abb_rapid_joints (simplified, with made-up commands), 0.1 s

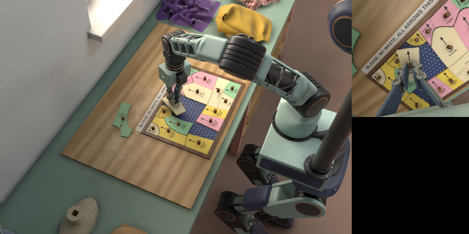R joints -55 43 -66 117 50 55 -10, 457 25 74, 1 0 -100, -48 -88 0, 11. Torso joints 268. Base. Camera 62 887 1220, 25 -55 -80, -91 -42 0
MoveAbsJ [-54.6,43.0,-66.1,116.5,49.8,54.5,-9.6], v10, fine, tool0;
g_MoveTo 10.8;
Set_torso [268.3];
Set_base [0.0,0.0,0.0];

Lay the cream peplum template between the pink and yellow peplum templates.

MoveAbsJ [-64.8,34.7,-68.0,127.9,45.0,47.6,-21.0], v500, fine, tool0;
g_MoveTo 0.0;
